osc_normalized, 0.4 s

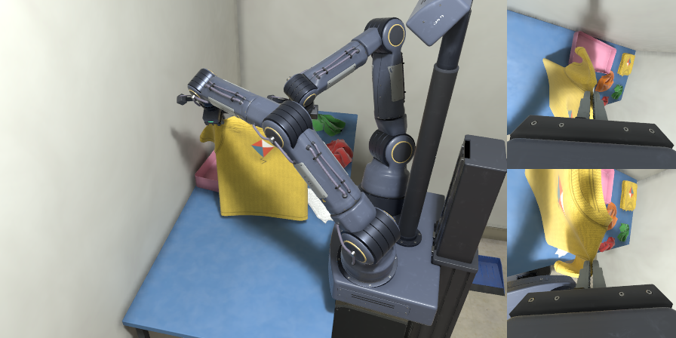R 330 -142 427, 10 -57 -81, 16 -80 58, 4. L 589 -93 427, 9 -57 -82, 16 -80 57, 5. Base. Camera 28 1018 1159, 30 -74 -60, -93 -36 -3

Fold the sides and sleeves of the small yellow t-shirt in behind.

[-0.009, -0.010, -0.006, -0.051, -0.025, -0.126, 0.88, 0.020, -0.134, -0.008, -0.042, -0.029, -0.117, 0.88, 0.000, 0.000, 0.000]
